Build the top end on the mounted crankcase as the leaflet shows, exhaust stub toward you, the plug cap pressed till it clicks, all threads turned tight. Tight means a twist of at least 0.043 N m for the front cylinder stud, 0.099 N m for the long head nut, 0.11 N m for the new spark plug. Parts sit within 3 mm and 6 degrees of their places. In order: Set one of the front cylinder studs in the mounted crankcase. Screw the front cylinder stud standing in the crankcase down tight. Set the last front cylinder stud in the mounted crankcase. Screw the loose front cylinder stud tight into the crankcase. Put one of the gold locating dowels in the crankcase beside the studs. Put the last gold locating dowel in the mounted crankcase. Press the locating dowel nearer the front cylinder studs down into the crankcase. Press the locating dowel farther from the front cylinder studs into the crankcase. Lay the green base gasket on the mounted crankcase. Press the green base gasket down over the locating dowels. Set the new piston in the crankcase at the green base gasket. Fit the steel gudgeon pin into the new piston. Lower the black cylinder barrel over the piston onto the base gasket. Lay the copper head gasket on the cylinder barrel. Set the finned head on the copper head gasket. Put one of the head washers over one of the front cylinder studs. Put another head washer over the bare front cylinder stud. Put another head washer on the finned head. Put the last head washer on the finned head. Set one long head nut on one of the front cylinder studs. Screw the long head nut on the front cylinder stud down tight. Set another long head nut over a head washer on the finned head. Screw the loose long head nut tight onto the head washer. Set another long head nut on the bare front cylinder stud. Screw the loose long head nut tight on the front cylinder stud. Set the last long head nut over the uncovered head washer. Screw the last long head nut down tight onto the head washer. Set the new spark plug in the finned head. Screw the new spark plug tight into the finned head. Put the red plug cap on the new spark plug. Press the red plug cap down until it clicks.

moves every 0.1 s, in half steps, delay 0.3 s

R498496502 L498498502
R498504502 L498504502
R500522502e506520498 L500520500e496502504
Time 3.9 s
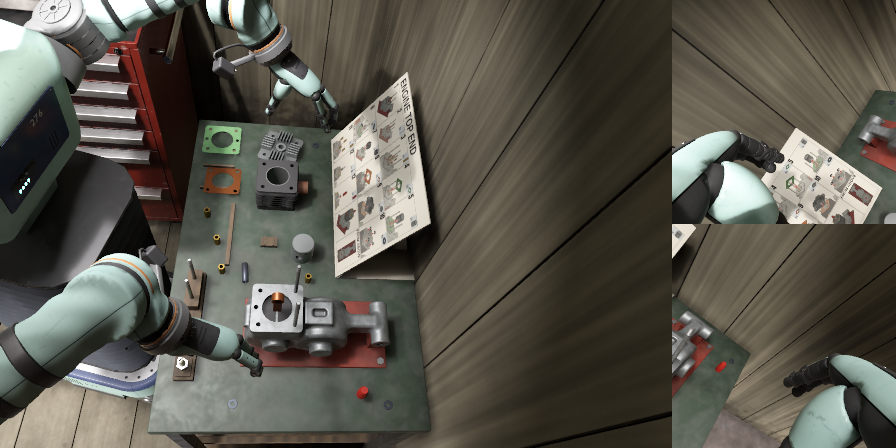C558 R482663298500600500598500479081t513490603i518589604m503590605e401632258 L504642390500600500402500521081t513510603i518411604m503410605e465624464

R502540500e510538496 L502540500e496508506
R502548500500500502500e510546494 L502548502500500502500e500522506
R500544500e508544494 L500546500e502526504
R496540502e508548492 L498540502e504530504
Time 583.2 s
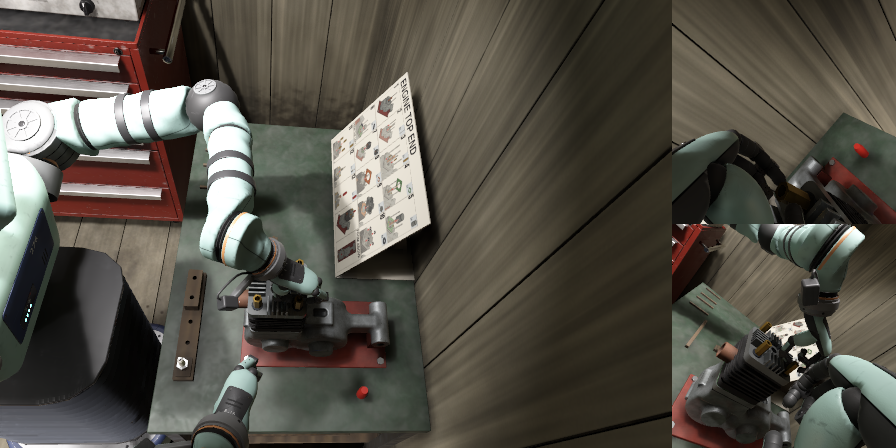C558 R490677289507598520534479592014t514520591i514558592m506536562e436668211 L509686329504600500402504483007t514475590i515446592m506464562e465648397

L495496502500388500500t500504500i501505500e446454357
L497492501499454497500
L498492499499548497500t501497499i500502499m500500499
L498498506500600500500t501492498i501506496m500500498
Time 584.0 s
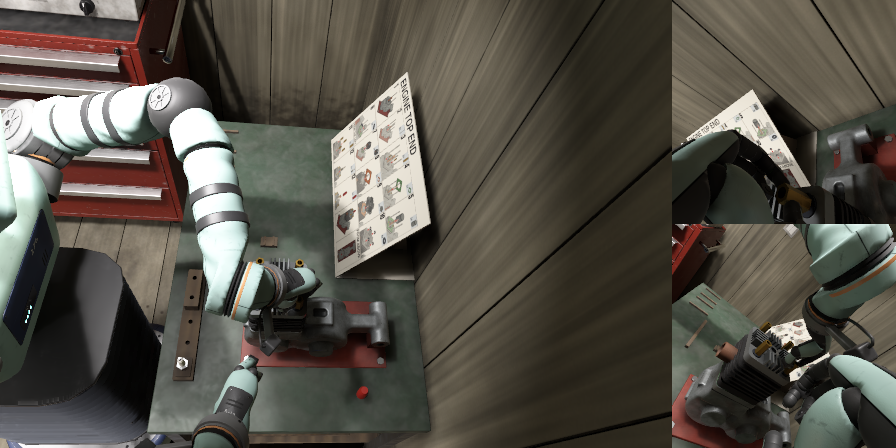C558 R490676290507598520534479592014t514520591i514558592m506536562e436668211 L509686329504600503411505456003t515473590i516452591m506464561e460636388

L496496498500612500500
L496496498500612500500m500500497
L496496500497614501500
L496496500497614501500
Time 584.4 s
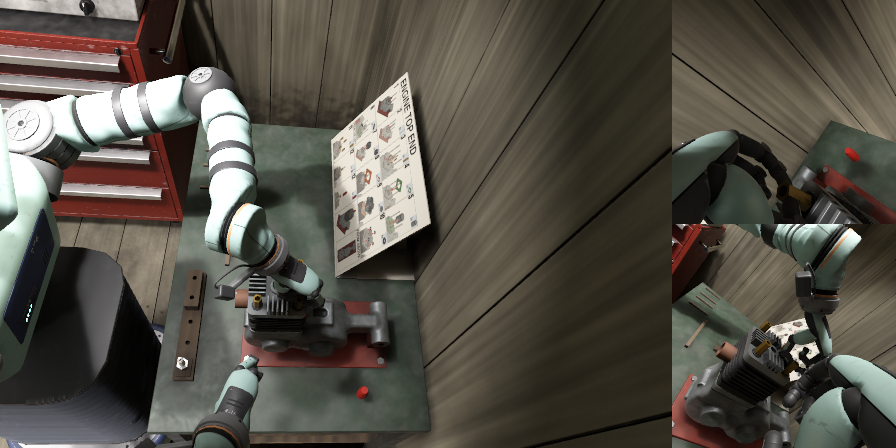C558 R491677290507598520534479592014t514520591i514558592m506536562e435668210 L510686329504600499408505539002t515472590i517451592m506464557e464653409

L497496501498614499500i501510494m500500498e515560465
L496496500500614500500
L496498500499614502500
L495496502499608502500
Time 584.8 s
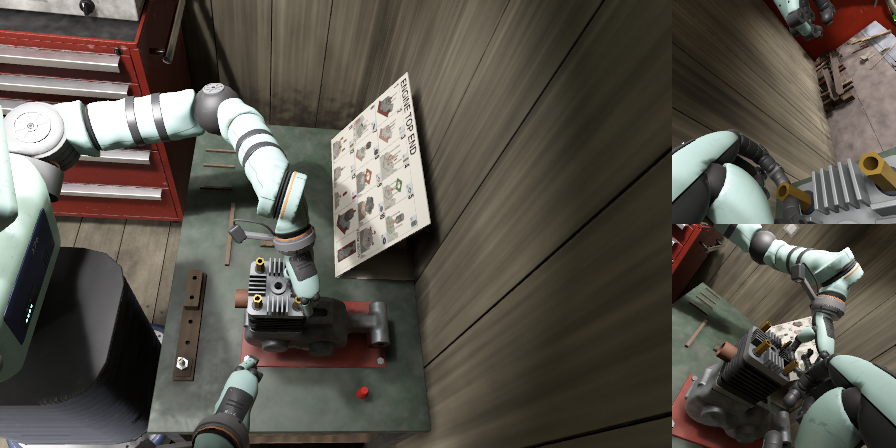C558 R490677289507598520534479592014t514520591i514558592m506536562e435668210 L510686328502600496470505595002t515472590i516451592m506464555e466667410

L495496502498598499500m500499499e502472374
L493496501499580497500
L492498503501546498500
hold
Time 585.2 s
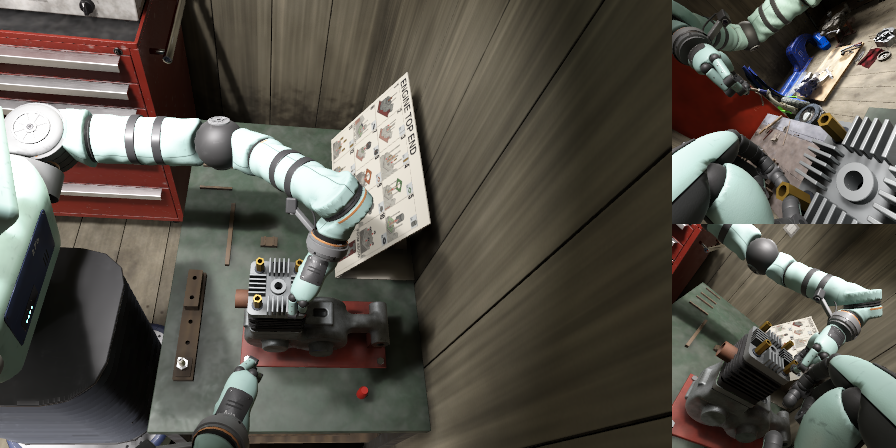C558 R490677289507598520534479592014t514520591i514558592m506536562e436668211 L510686327497600495548506588002t515472590i515451592m506464554e468666389

hold
L495498507502462501500t501494497i502509495e508540547
L497498507502424501500t500497499i501504498
L499498508501406498500t501500500i500499500
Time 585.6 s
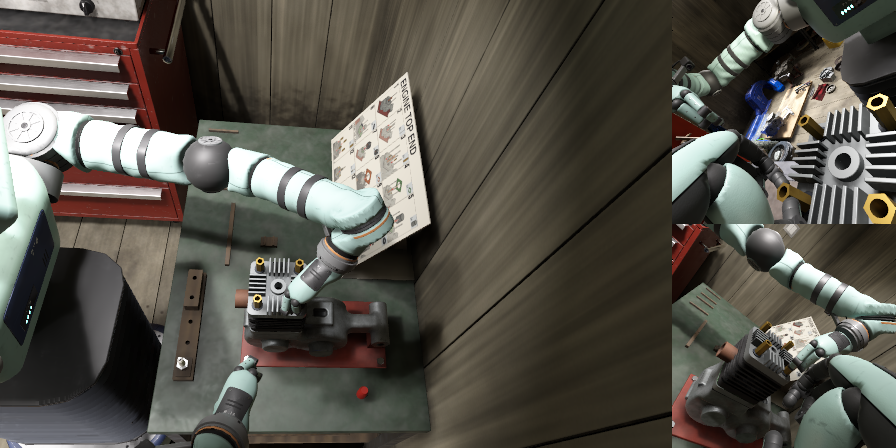C558 R490677289507598520534479592014t514520591i514558592m506536562e436668211 L509686327496600496565506576003t515473590i515451592m506463553e467662379

L497498507499396497500t500501500i499499500
L498498506498388499500t500502500i499498500
L498498504498384499500t500503500i499498500e489500567
L497498503498384499500t500504500i500497499
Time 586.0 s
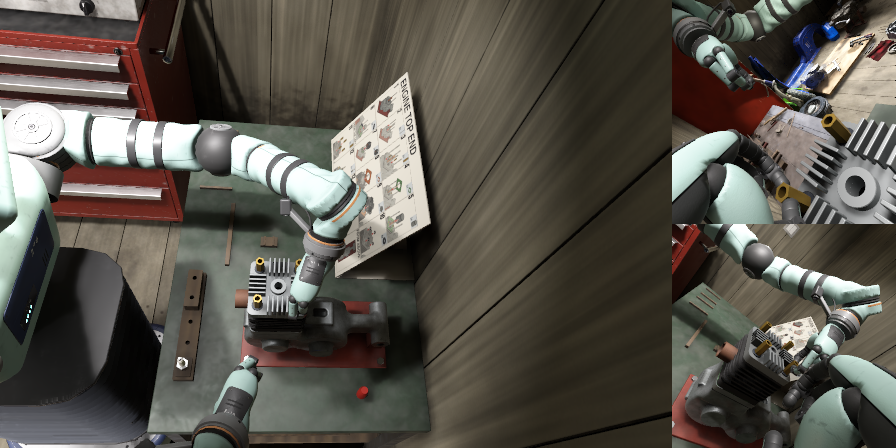C558 R490677290507598520534479592014t514520591i514558592m506536562e436668211 L509686328500600496505504600004t515473590i515450592m506463553e468673400

L497498503498386499500i499494499m500501504
L497496503498388499500m500500505
L495496502498388499500i500497500m500500505e502436466
L495496502498386499500t500496501i500505500m500500507
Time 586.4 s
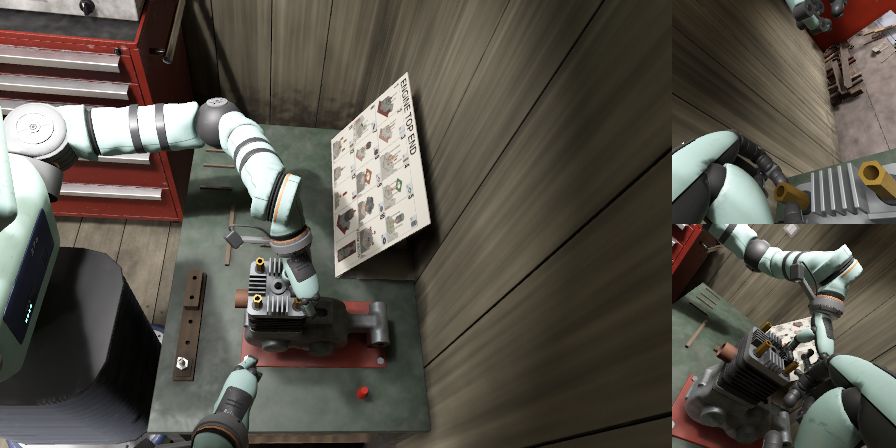C558 R490677290507598520534479592014t514520591i514558592m506536562e436668211 L510686328503600498427504568010t514477590i515446592m506463553e466668411

L496496500500386500500
L496496500501386498500t500496500
L495496502501386498500t500497500i501505500
L493496501502386501500i501505500e460426371
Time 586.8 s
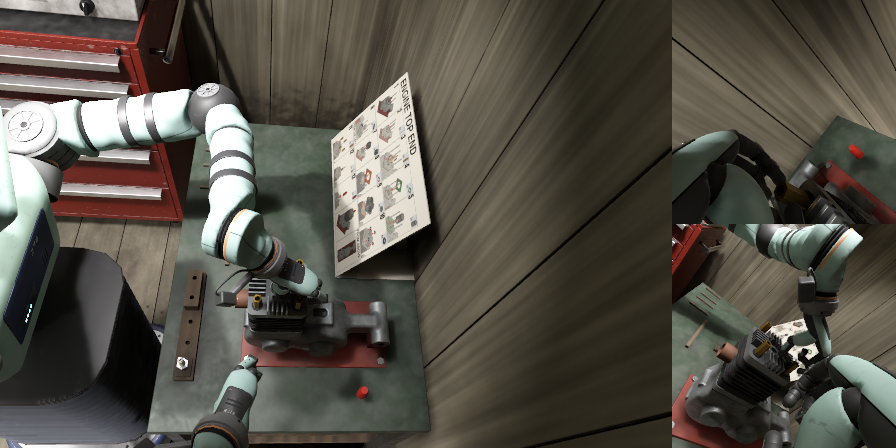C558 R490677290507598520534479592014t514520591i514558592m506536562e436668211 L509686329504600500401504489007t514475591i515447592m506464561e466651399

L493498501502386501500t500503500i501505500e443438355
L496494500499428497500t500501499i500502499e454462400
L498490499498520499500t501496498i501504497m500500498
L498496504499588502500t501492496i501508494m500500497
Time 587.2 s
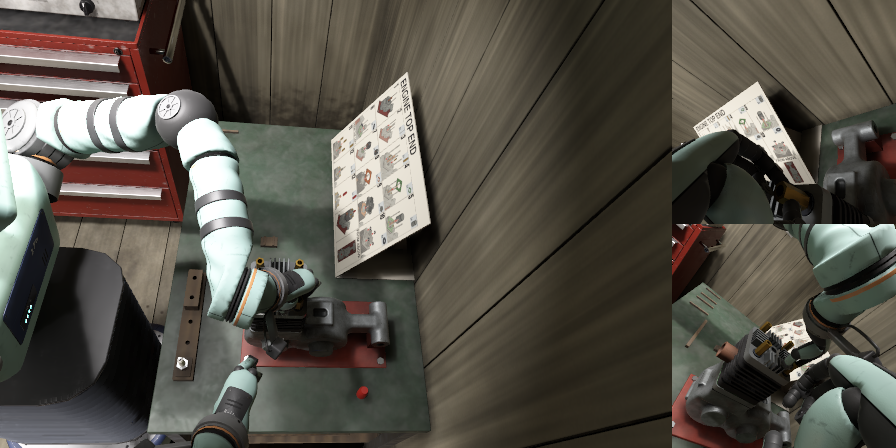C558 R490677289507598520534479592014t514520591i514558592m506536562e436668211 L509687329502600505444505418004t514474591i515451593m506464563e457634372

L498498506497610501500t501492496i502509494
L497496503497614501500t501492496i502509495m500500497e537556625
L498496499498614499500m500500497
L498496499498614499500t500492497
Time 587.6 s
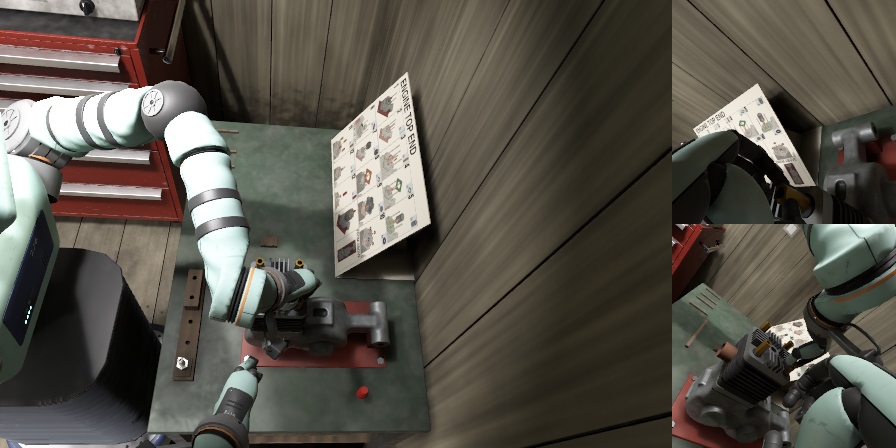C558 R490677290507598520534479592014t514520591i514558592m506536562e436668211 L509686329504600503414505449003t515473590i515451591m506463560e459633385

L498496499500614500500m500500497
L497496501500616500500i500509495
L497496501497614501500
L497496501497614501500m500500498
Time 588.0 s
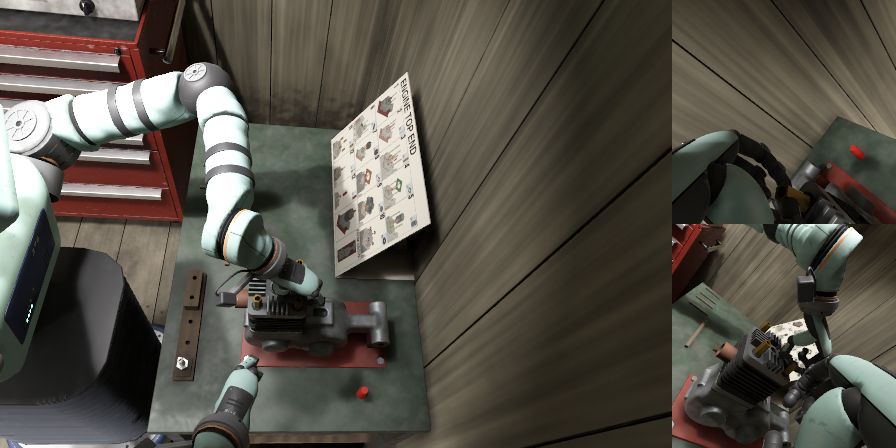C558 R491677290507598520534479592014t514520591i514558592m506536562e436668210 L510686328505600499406505533002t514472590i517451592m506463557e464649408

L497496501497614501500
L497498501497614501500
L497498501497614501500m500499498
L496498500499610502500
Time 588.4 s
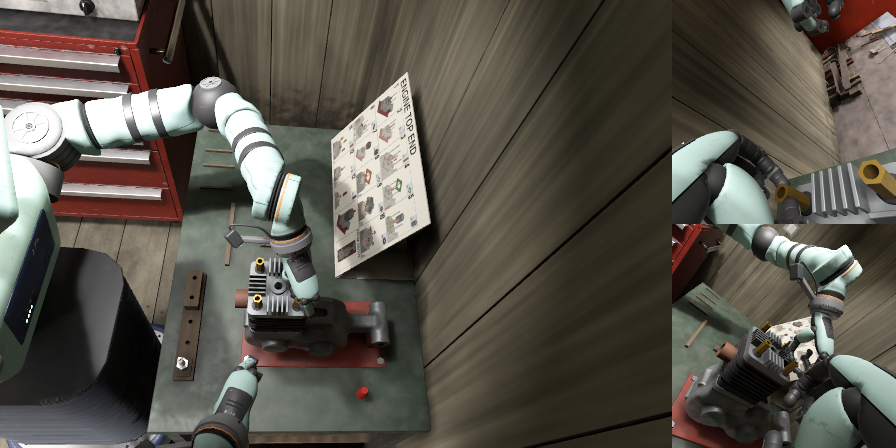C558 R490677289507598520534479592014t514520591i514558592m506536562e436668210 L510686328502600497464504593002t515472590i515451592m506463555e465664412

L496496500499600502500
L495496502498586499500t501494497i502508496e498476368
L495498502498522499500t500498499i501503499e501516448
L496500505502450501500t500501500i500500499m500500501
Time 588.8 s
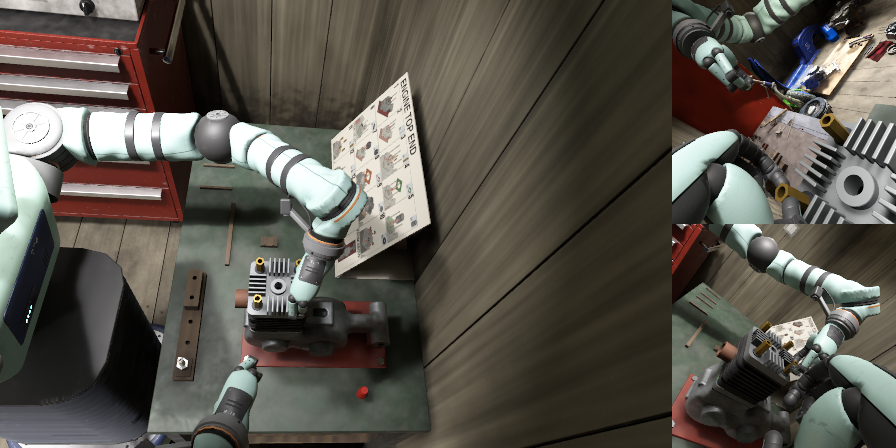C558 R490677289507598520534479592014t514520591i514558592m506536562e436668211 L509686327497600496543505590003t515472590i515451592m506462553e468665392

L497498507502412501500t500501500i499498500
L497496507500396500500t500502500i499497500
L498498504500386500500t500503500i499498500e488524582
L499498502498384499500t500505500i499495499
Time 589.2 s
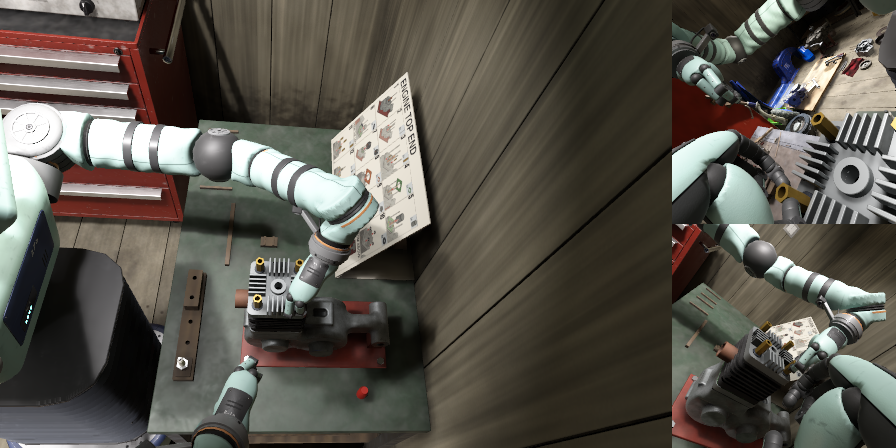C558 R490677290507598520534479592014t514520591i514558592m506536562e436668211 L509686328499600496526504597005t515473590i515449592m506462553e468671396

L497498501498386499500t500503501i500495499m500501504
L495496502498388499500i500496499m500500505
L497496503498386499500i500499500m500500505e499444491
L497496503498386499500m500500505
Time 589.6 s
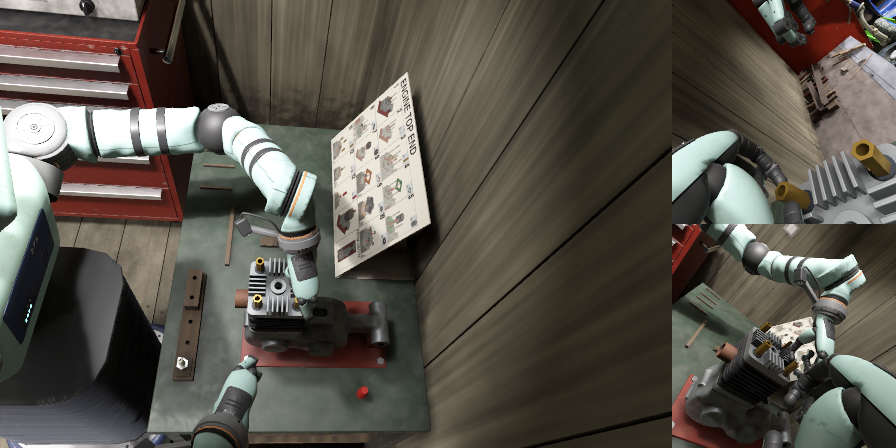C558 R490677289507598520534479592014t514520591i514558592m506536562e436668211 L510686328503600497443504582011t515477590i514444592m506463554e466671410

L496496500498386499500t500495500i500505500m500501504
L496496500500386500500
L495496502500386500500i501505500
L495496502500386500500i501505500
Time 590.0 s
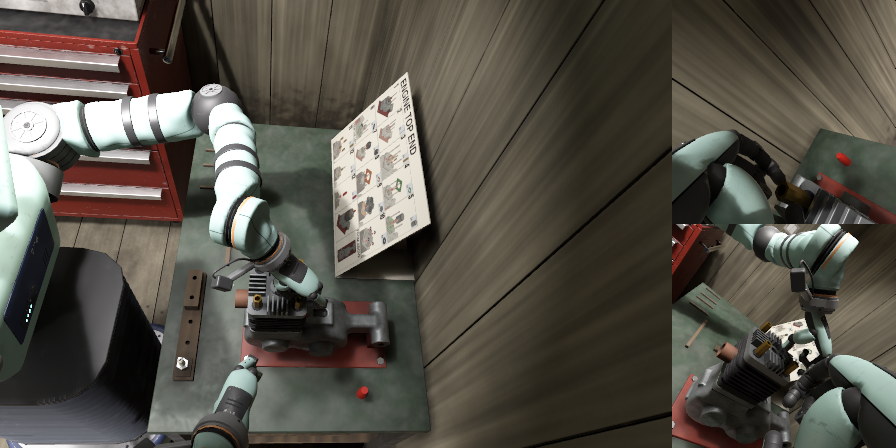C558 R490677290507598520534479592014t514520591i514558592m506536562e436668211 L509686329505600499401505511010t515477591i514444592m506463561e466655404

L495496502502386501500t500503499i501505500
L495498502502386501500i500505500e447444355
L496494500500428500500t501500499i500501499
L498490499498518499500t501495498i500503497m500500499e495486511
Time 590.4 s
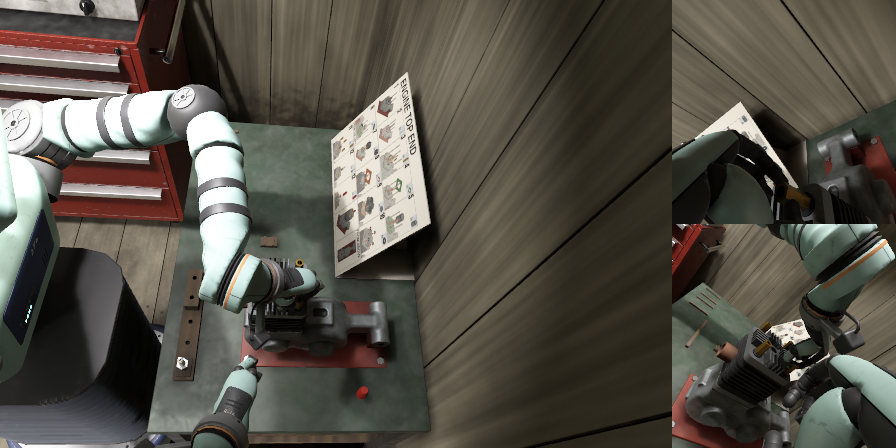C558 R490676289507598520534479592014t514520591i514558592m506536562e436668211 L509686329504600504427505432005t514474591i515450592m506464562e461638380

L498496504499588502500t501491497i502507495m500500497e526504592
L496496505498612499500t501491496i502509495
L497496503498614499500t501491496m500500497
L498496499500614500500i501508496m500500497
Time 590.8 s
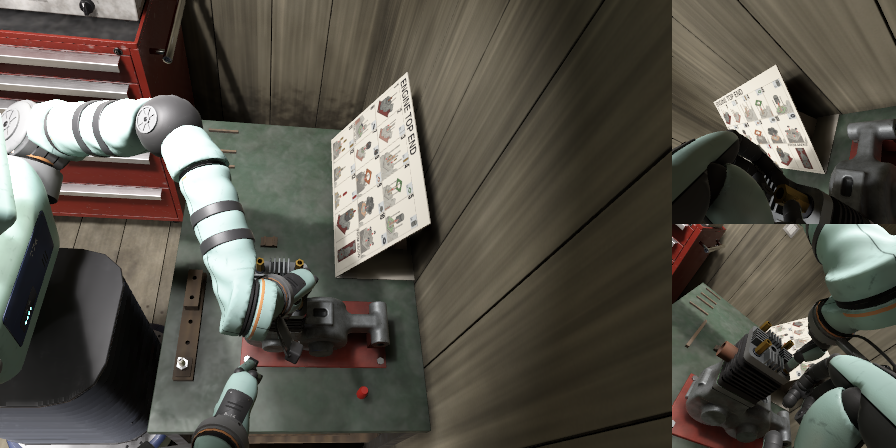C558 R490677289507598520534479592014t514520591i514558592m506536562e436668211 L509686329503600504427505432004t515474590i515451591m506464561e458633379

L498496499500614500500
L498496499497616501500m500500497
L497496501497614501500
L497496501498614499500
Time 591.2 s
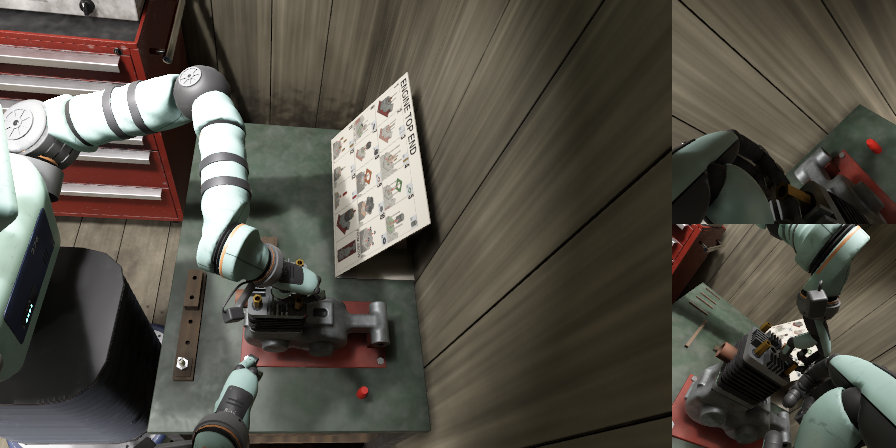C558 R491677290507598520534479592014t514520591i514558592m506536562e436668211 L509686329505600500401505512003t515473590i516451591m506464557e464646404

L497496501500614500500i502509495m500500498
L497496501499614502500
L496496500497614501500e517552444
L496496500497614501500
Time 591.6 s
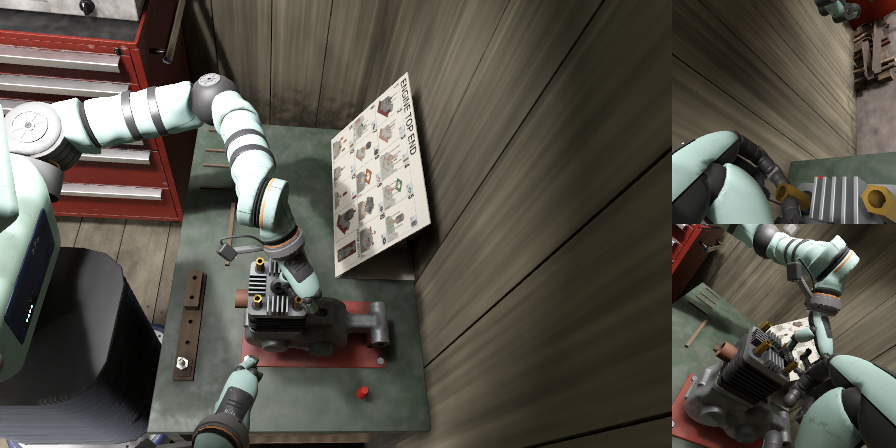C558 R491677289507598520534479592014t514520591i514558592m506536562e435668210 L510686328503600497444504583002t515472590i516451592m506464555e465662413

L496498500497610501500t501493497m500499499
L495496502498600499500e508480379
L495496502500590500500
L495498502500556500500
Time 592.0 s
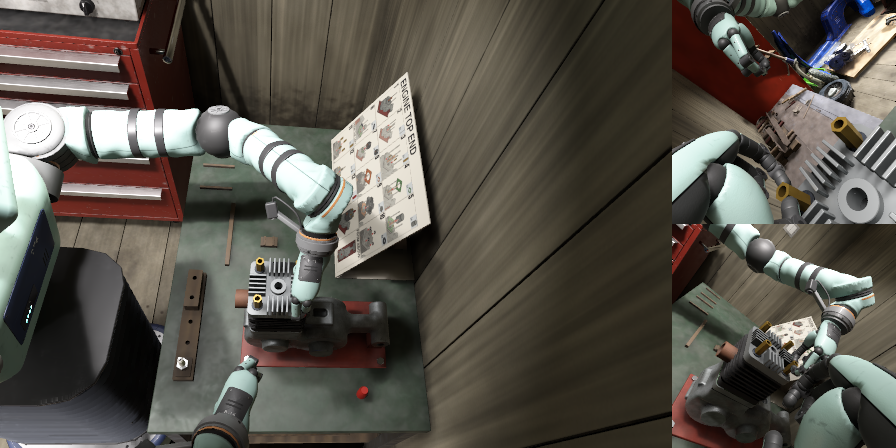C558 R490677289507598520534479592014t514520591i514558592m506536562e436668210 L510686328498600495526505596002t515472589i517451592m506464554e468668397

L494498504501520498500
Lt501494497i500508495
Lt501495498i500507496
Lt501496498
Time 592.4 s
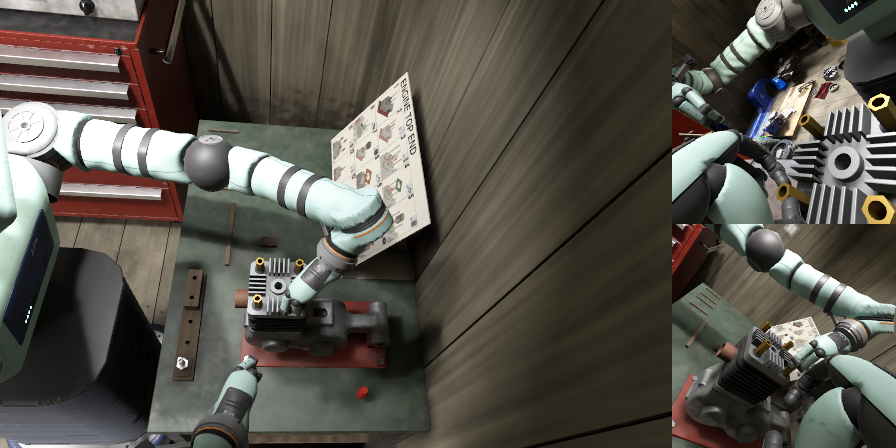C558 R490677289507598520534479592014t514520591i514558592m506536562e436668211 L509686327496600495565506576003t514472590i517451592m506463553e467662379

Lt501498500i501503499
Lt500501500i501500500
Li501499500
Lt500502500i501498500
Lt500503500i501498500
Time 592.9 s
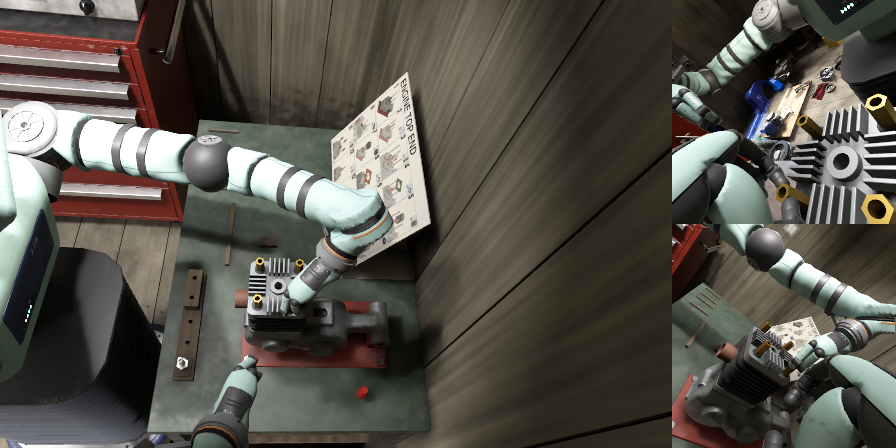C558 R490677289507598520534479592014t514520591i514558592m506536562e436668211 L509686327497600496565505576004t514473590i516450592m506463553e467662379

Lt500505500i500494499m500500501
Lt500504500i499493499m500501505
Li498495499m500500505
Lt500501501i498498500m500500505
L495498502500496500500m500500505
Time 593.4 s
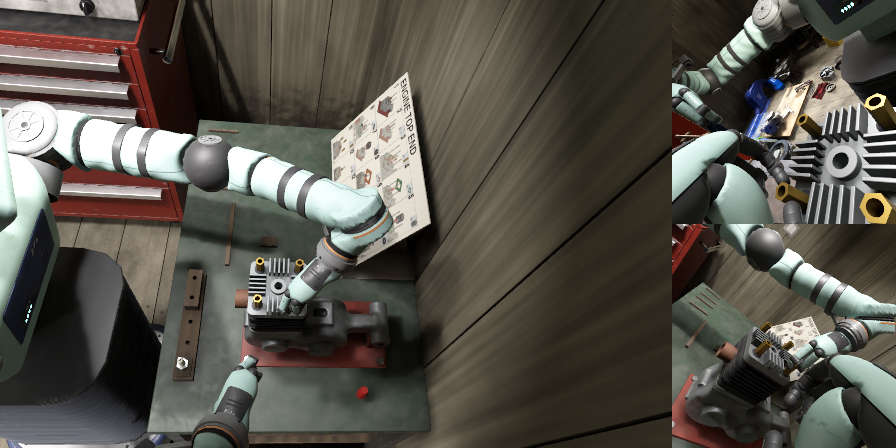C558 R490677289507598520534479592014t514520591i514558592m506536562e436668211 L509686328497600496564505576011t514477590i516445592m506463554e467662379

L495498502500466500500i499501500e510540543
L496498505500432500500
L499496508498410499500m499500502
L498496506498394499500
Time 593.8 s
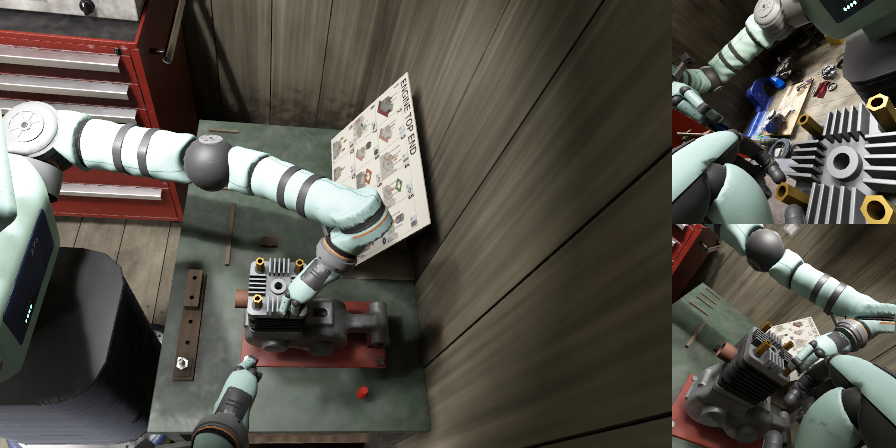C558 R490677289507598520534479592014t514520591i514558592m506536562e436668211 L509686327497600496556505583012t514478591i514443592m506464561e468666384

L497496503498386499500e490524585
L497496503498384499500
L497496503498384499500
L495498502498384499500e496454514
